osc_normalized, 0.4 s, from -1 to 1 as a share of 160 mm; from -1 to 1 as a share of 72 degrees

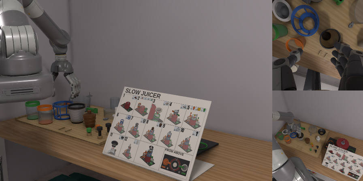R 260 532 172, 1 -1 -100, 85 -53 1, 99, tips 0 -62 176, 30 60 178, 0 60 178, -30 60 178. Base. Camera 63 -1300 595, 30 93 -22, 95 -31 -2

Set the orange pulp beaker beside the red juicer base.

[-0.483, 0.278, -0.130, -0.002, 0.005, -0.025, -0.30, 0.000, 0.000, 0.000, 0.000, 0.000, 0.000, 0.000, 0.000, 0.000, 0.000, 0.000, 0.000, 0.000, 0.000, 0.000]
